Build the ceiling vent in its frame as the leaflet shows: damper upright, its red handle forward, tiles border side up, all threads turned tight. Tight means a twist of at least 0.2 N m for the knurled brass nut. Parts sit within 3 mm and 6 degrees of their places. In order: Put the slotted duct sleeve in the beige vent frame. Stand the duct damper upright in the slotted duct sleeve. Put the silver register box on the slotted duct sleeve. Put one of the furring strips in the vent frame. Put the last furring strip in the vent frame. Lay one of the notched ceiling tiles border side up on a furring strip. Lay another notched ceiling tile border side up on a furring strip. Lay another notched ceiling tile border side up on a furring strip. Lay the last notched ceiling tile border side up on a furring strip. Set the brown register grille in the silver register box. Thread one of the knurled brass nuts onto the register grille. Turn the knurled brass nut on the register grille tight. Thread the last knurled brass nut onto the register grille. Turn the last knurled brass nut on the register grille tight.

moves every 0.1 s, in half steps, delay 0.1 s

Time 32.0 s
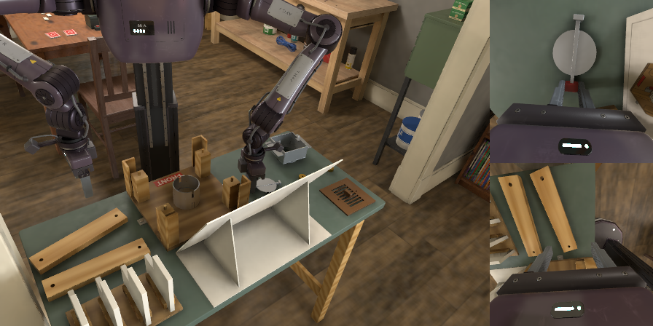C539 R408674429500600500443500582070e346568444 L522712477500600500531500405025e564590512

hold
hold
hold
hold
R501498503500502500500 L499496502
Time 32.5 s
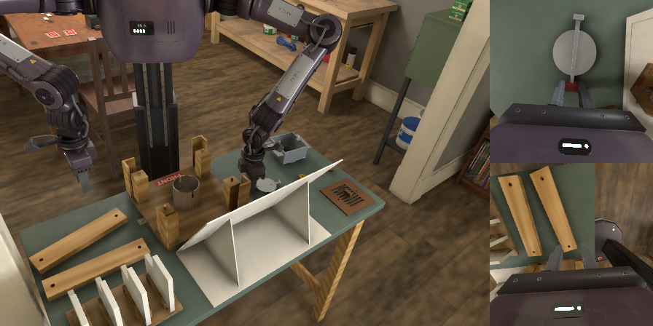C539 R408674429500600500443500582035e346568444 L522712477500600500531500405025e564590512

R514494504501510498500 L499484502
R532486508506520496500 L498464499497500501500
R559474515512540493500 L492434498493510506500
R586462518517560488500 L483406494486522511500e525452556
R604454522521572488500 L470390488474536519500e525452589
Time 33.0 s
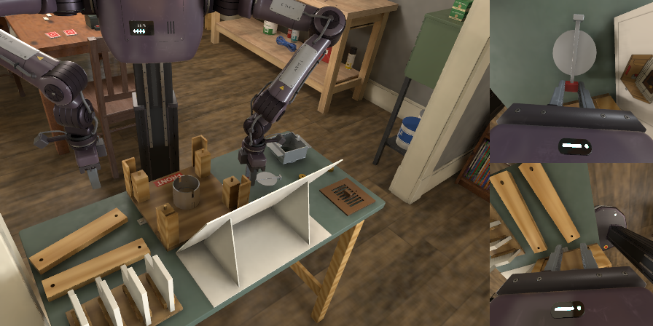C539 R421669431507599508471494595035e351568440 L520698476496600494523495403025e567583521

R612452524526578488500 L457384484464550525500e522462618
R615450523527578489500 L447384482458558529500
R613450522531578490500 L435390478453560529500
R608452520534574494500 L422410472451556525500
R600456518533566496500 L412434470449550520500
